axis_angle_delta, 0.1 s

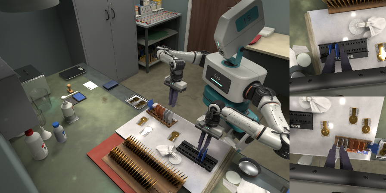R 413 -49 176, 11 4 -99, 34 -94 0, 13. L 401 251 90, 20 6 -98, 41 -91 2, 16. Base. Camera 914 750 942, -30 -74 -60, -92 40 -3

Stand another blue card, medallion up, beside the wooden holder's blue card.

right position: 0.0 0.0 -0.1; rotation: -0.84 0.49 -0.21 0.1
left position: 0.1 -0.1 0.0; rotation: -0.53 -0.53 -0.66 0.1; gripper: 0.0
base: 0.0 0.0 0.0
